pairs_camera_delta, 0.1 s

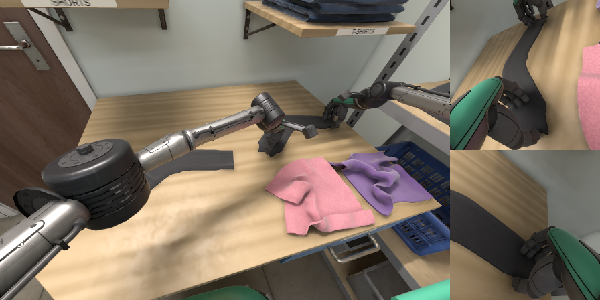R 424 -116 692, -4 66 75, -7 -76 65, 43, tips 15 18 125, 21 76 125, 4 76 126, -13 77 122, -27 79 110. L 162 -18 587, -2 66 75, -55 62 -56, 51, tips 15 -14 125, 21 -80 126, 4 -80 126, -12 -80 122, -28 -82 110. Base. Head -12 36. Camera 1232, 4 -68 -73

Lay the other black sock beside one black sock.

R: position x=+0 y=+5 z=+4 rotation rx=+0.1 ry=+0.0 rz=+0.0 grip=+1 thumb thumb_x=+0 thumb_y=+0 thumb_z=+0 middle middle_x=+0 middle_y=+0 middle_z=+0 ring ring_x=+0 ring_y=+0 ring_z=+0 little little_x=+0 little_y=+0 little_z=+0 | L: position x=+0 y=+4 z=+5 rotation rx=+0.0 ry=+0.1 rz=+0.0 grip=+1 thumb thumb_x=+0 thumb_y=-1 thumb_z=+0 index index_x=+0 index_y=+0 index_z=+0 middle middle_x=+0 middle_y=+0 middle_z=+0 ring ring_x=+0 ring_y=+0 ring_z=+0 little little_x=+0 little_y=+0 little_z=+0 | base forward=+0 left=+0 turn_left=+0.0
